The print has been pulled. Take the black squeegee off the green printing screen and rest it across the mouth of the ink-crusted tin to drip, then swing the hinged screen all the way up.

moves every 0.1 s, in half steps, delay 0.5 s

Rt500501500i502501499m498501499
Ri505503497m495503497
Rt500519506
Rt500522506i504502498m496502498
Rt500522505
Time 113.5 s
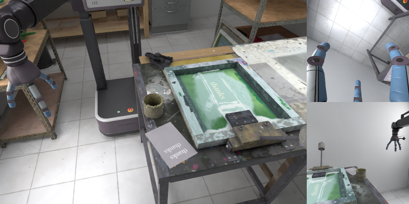C543 R402613376500600500598500521142t500418647i571541647m429541647e404552401

Rt500524503
Rt500524501
Rt500524500
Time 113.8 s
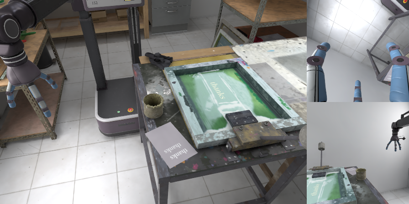C543 R402613376500600500598500521142t500420647i573542645m427542645e404552401

Rt500524497
Rt500523495
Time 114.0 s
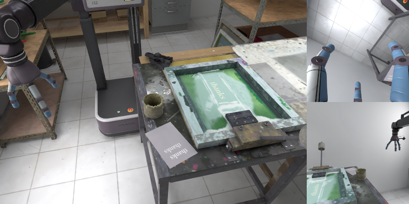C543 R402613376500600500598500521142t500437652i576544644m424544644e404552401

Rt500523493
Rt500523491
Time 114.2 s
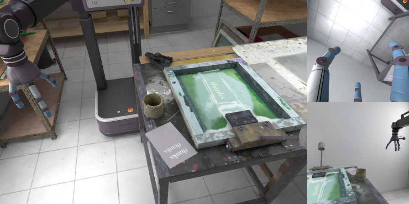C543 R402613376500600500598500521135t500450654i576544644m424544644e404552401

Rt500522488
Rt500521486
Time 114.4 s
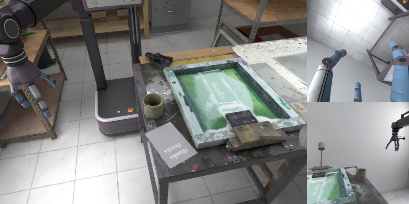C543 R402613376500600500598500521124t500465654i576544644m424544644e404552401

Rt500518485
Rt500513486
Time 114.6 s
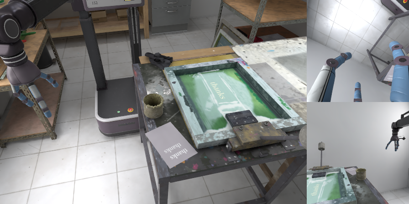C543 R402613376500600500598500521114t500480650i576544644m424544644e404552401

R514500503500504500500t500507491
R534500508498508500500
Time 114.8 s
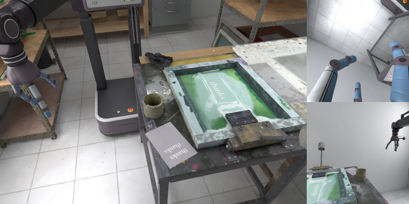C543 R402613376500600500598500521105t500495645i576544644m424544644e404552401

R569500517496516498500t500501499
R601500526494524498500t500500501
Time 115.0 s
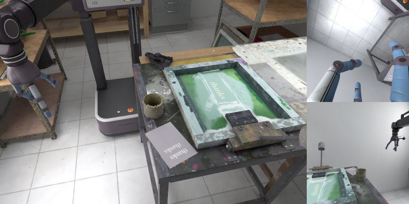C543 R402613376500600500598500521107t500508636i576544644m424544644e404552401

R626500533492530496500
R640500536492534496500
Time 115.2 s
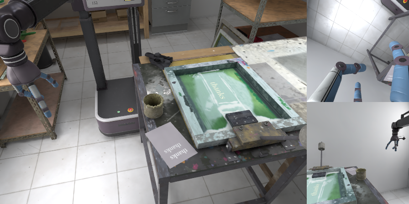C543 R402613376500600500598500521112t500517627i576544644m424544644e405552401

R644498538492536496500
R646498538492536496500
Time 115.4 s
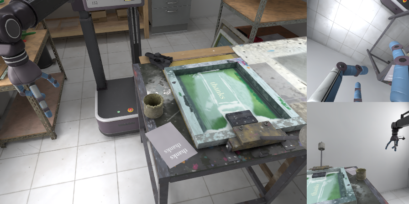C543 R403613377500600500598500520113t500518625i576544644m424544644e406552402

R646498538492536496500
R648498538492536494500
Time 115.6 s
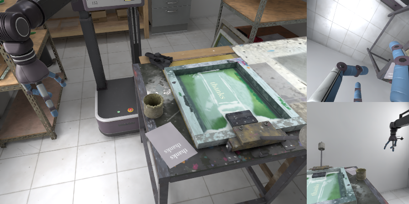C543 R410613378500600498599500515113t500518625i576544644m424544644e411552404

R648498538492536494500
R646498538492536492500
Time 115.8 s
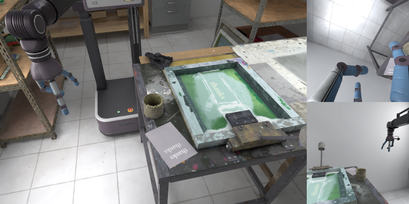C543 R423613381501600495600499504113t500518626i576544644m424544644e425552410

R646498538492536492500
R646498538492536492500
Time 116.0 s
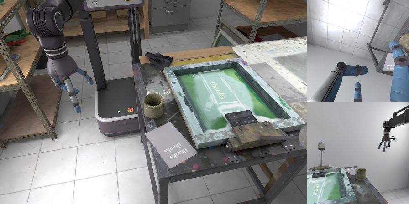C543 R434613384501600493600498494113t500518626i576544644m424544644e435552414

R646498536492536492500
R646496538492536492500
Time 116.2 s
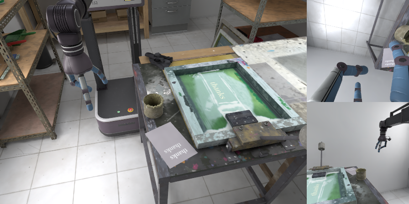C543 R445613387501600491599497485113t500518626i576544644m424544644e444552418

R646496536492536490500
R646496538492536490500
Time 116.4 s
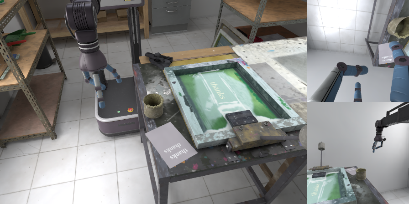C543 R456613389502599488597495475113t500518626i576544644m424544644e453552422

R646496538494534490500
R646496538494534490500
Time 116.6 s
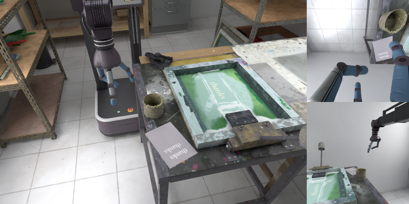C543 R468613392503599486594493466113t500518626i576544644m424544644e463552426

R646496538494534490500
R646496536493536488500
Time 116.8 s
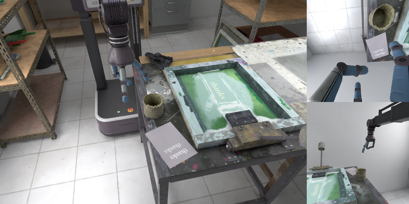C543 R479612395503599483590490457113t500518626i576544644m424544644e472552430

R648496536493536488500
R648496538493536488500
